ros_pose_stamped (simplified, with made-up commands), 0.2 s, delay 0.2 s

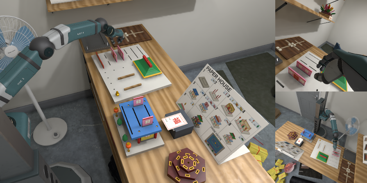R 534 -656 212, 34 3 -94, 17 -98 3, 16, tips 15 31 124, 24 63 126, 7 63 125. Base. Camera -596 -395 928, 65 -24 -72, -34 -94 1
pose: {position: {x: 0.5338, y: -0.6564, z: 0.2121}, orientation: {x: -0.981, y: -0.088, z: -0.173, w: 0.002}}
gripper: {position: 0.0162}
thumb: {thumb_x: 0.0151, thumb_y: 0.0314, thumb_z: 0.1244}
index: {index_x: 0.0237, index_y: 0.0625, index_z: 0.1258}
middle: {middle_x: 0.0066, middle_y: 0.0626, middle_z: 0.1249}
base: {forward: 0.0000, left: 0.0000, turn_left: 0.000}

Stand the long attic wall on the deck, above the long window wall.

pose: {position: {x: 0.5329, y: -0.6564, z: 0.2129}, orientation: {x: -0.981, y: -0.088, z: -0.174, w: 0.002}}
gripper: {position: 0.0165}
thumb: {thumb_x: 0.0147, thumb_y: 0.0316, thumb_z: 0.1244}
index: {index_x: 0.0238, index_y: 0.0625, index_z: 0.1259}
middle: {middle_x: 0.0066, middle_y: 0.0627, middle_z: 0.1249}
base: {forward: 0.0855, left: -0.0018, turn_left: -0.044}
